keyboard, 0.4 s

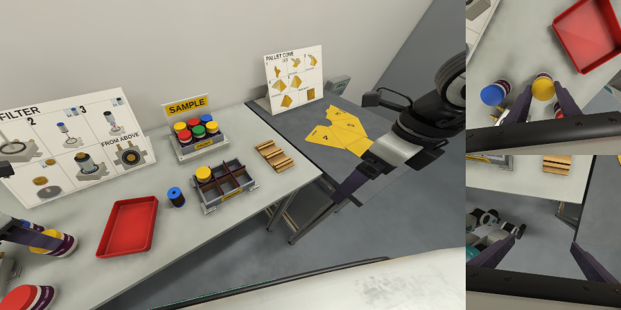R 305 338 200, 0 100 0, 88 0 48, 128. L -466 428 97, 0 100 0, 96 0 -28, 51. Base. Camera 517, 0 75 66, 100 0 0

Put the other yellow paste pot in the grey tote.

L> d53 r69 w23 x9
